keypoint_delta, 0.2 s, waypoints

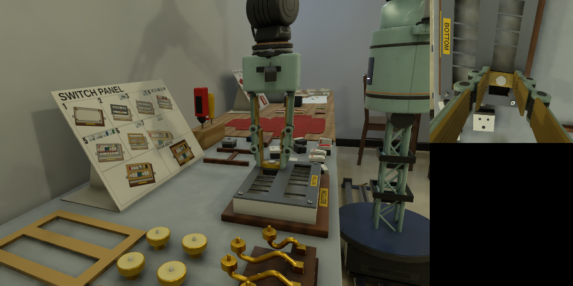R 129 224 665, 0 100 0, -93 0 37, 43. Base. Camera 304, -1 26 96, 100 5 0

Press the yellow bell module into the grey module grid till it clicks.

R500501500512500496488500506 B500501500
